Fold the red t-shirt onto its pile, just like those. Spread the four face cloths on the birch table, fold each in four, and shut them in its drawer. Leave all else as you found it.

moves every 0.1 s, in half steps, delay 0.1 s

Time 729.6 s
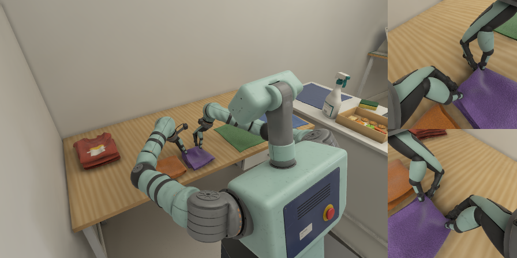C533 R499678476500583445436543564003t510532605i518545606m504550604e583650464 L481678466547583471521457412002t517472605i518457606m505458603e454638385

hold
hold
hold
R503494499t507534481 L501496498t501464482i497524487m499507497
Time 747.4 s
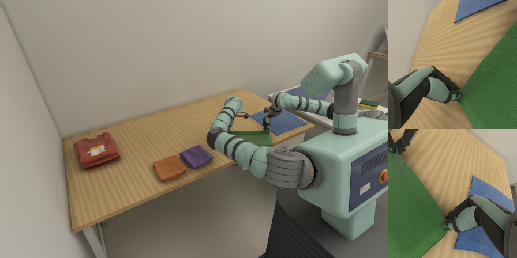C533 R595680511494592461482537591000t514531605i518542606m503541605e675645499 L541679514484596479497478403000t513469605i518458605m503460605e520635431

R500498504501510503500 L502498538507518504500
R499498502501510503500 L504498534505518503500
R501498503499510502500 L506498531503516502500
R501500503499510502500 L507498529503516502500
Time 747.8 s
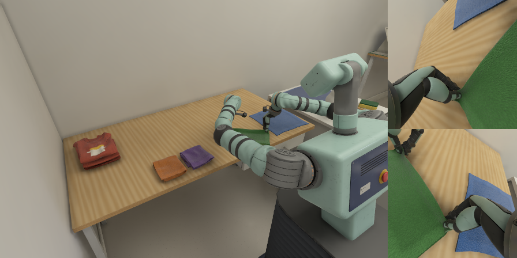C533 R594680513489592462489537592000t514531605i518542606m503541605e675645499 L542680523479596484484481403000t513469605i518458605m503460605e527634436

R500500500501510503500 L506498526505516503500
R500498500501508503500 L504498521505512503500
L503496511503506502500
hold
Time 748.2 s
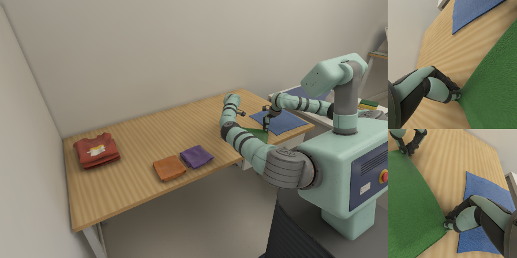C533 R594680514485591462495537593000t514531605i518542606m503541605e676645498 L543680530476596489474483405000t513469605i518458605m503460605e535633440

hold
L498498495
Rt504536480 Lt504464480i496524486m501510494
R501496498t502525488i498487493m500497497 L500496496t503475488i498514493m501502497
R501494498t500501498i500506500m500512500 L500494496t500499498i499494500m500488501
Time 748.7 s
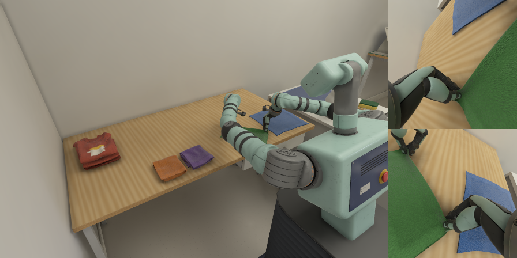C533 R594680514485591462495537593000t514531605i518542606m503541605e676645498 L543680530476596489474483405000t513469605i518458605m503460605e535633440

R501494498t499483500i500521500m500522501 L501494498t499517500i500479500m500479501
R500494500t498480500i499520500m501520501 L501494498t500521499i500477499m500476500
R502492501t499480500i498520499m500516500 L502494497t500521500i500479499
Rt500491499i499509499m500507499 L500494496t500509499i500491499m500492499
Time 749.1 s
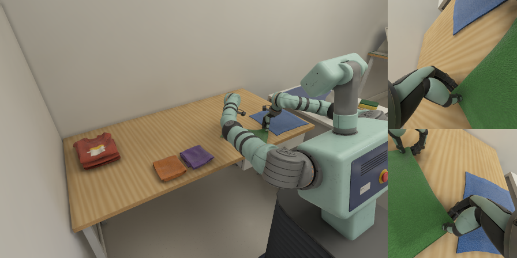C533 R594680514485591462495537593025t513521605i519558606m503559606e676645499 L543680530476596489474483405024t512479605i518442606m504442606e536632440

R500494500t500498500i499503500 L499494497t500502500i500498500m500498500
R500494500i500499500 L501492498
R500494500
R500494500 L500494496t500499500i500501500
